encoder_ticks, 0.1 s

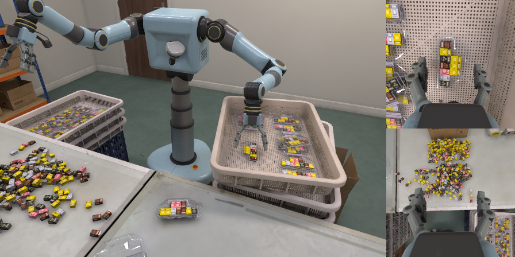R joints 87 0 44 0 -91 0, 790 -241 387, 59 0 -81, 0 -100 0, 104. L joints 5 63 101 53 -78 23, 461 546 59, 32 12 -94, 23 -97 -5, 95. Torso joints 366. Camera 1322 683 674, -77 -35 -53, -41 91 -1
3042,2049,2552,2050,1010,2050,104,2101,2759,3198,2649,1157,2313,95,366

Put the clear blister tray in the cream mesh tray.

3041,2049,2553,2050,1010,2050,104,2107,2826,3228,2710,1146,2346,95,366
